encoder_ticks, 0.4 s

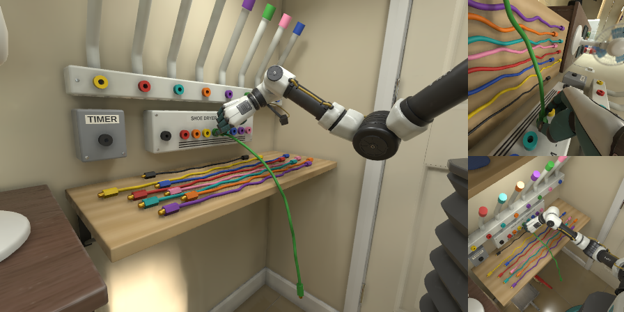R joints 38 36 91 56 -71 -101, 653 -413 906, 78 -31 -55, 20 95 -24, 5, tips 18 34 124, 15 63 126, 7 45 62, -11 44 56, -22 41 51. Torso joints 255. Base. Camera 328 265 979, 37 -91 -20, -92 -38 3
2483,2455,3083,2680,1235,899,5,18,34,124,15,63,126,7,45,62,-11,44,56,-22,41,51,255,0,0,2048

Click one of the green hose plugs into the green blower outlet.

2430,2483,3188,2654,1239,1003,11,17,29,124,15,67,125,7,44,66,-11,41,59,-22,41,53,255,0,0,2048
